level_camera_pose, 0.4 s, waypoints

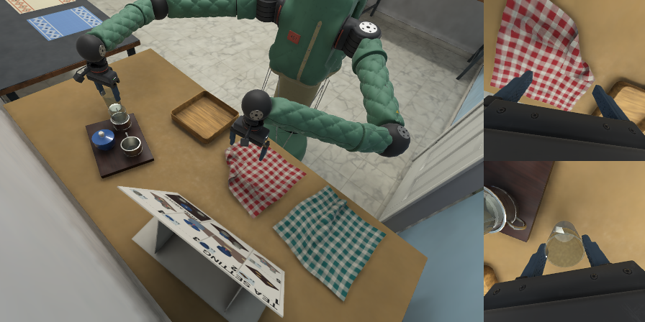R -462 742 810, 0 100 0, -94 0 35, 62. L 102 686 536, 0 100 0, -86 0 51, 110. Base. Camera 1618, 10 81 57, 99 -12 0
R384686453500600500406500535062 L525671384500600500414500551110 B500500500

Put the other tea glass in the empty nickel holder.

R388662447500600500407500535055
